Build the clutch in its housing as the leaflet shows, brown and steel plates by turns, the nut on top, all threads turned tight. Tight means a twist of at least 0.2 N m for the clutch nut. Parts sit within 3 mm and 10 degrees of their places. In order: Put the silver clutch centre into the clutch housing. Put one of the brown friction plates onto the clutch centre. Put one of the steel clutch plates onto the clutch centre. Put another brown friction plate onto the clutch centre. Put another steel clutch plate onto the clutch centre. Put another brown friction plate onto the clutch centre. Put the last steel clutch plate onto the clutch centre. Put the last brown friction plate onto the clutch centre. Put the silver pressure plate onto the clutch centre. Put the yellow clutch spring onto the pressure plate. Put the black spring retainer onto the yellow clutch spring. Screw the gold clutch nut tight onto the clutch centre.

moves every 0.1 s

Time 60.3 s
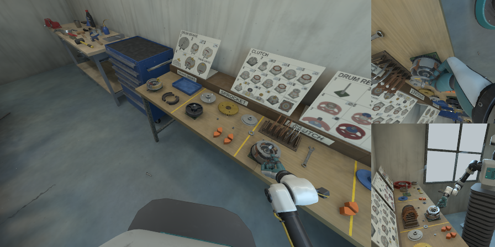C549 R598647324522507597490599495000t515542624i516553625m507545563r490542556l478542551e575621202

hold
R500499502
hold
hold
R499499501
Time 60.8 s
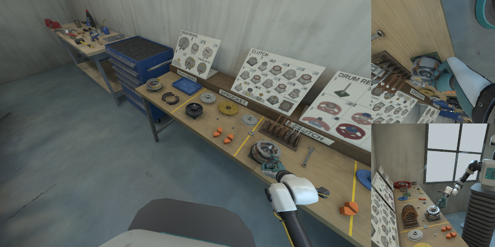C549 R599647324522507597490599495000t515542624i516553625m507545563r490542556l478542551e575622202

hold
hold
R499502501502502500500
R499505501503503499500
R499508501503504499500
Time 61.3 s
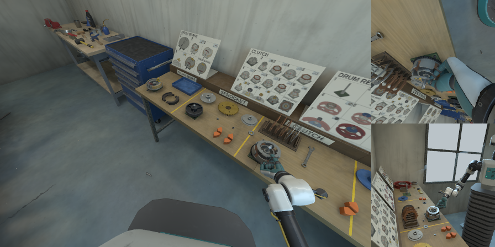C549 R599648324525504597490600498000t515542624i516553625m507545563r490542556l478542551e572623202

R499509502503503499500
R499510501
R499510501
R499510500
